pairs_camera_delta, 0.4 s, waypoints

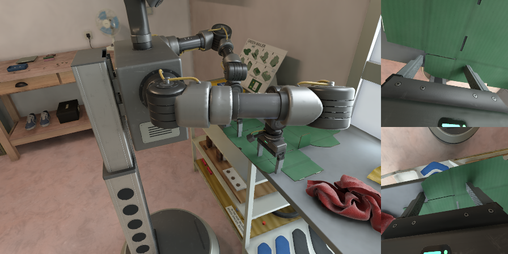R 309 138 949, 6 83 56, -38 -50 78, 101. L 208 10 1167, 9 86 50, 37 44 -82, 101. Base. Camera 654, -7 -85 -53

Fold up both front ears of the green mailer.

R: position x=-4 y=-8 z=+8 rotation rx=-2.2 ry=+0.4 rz=-0.4 grip=-1 | L: position x=+3 y=+6 z=-4 rotation rx=-0.2 ry=-0.1 rz=+0.1 grip=-1 | base forward=+0 left=+0 turn_left=+0.0
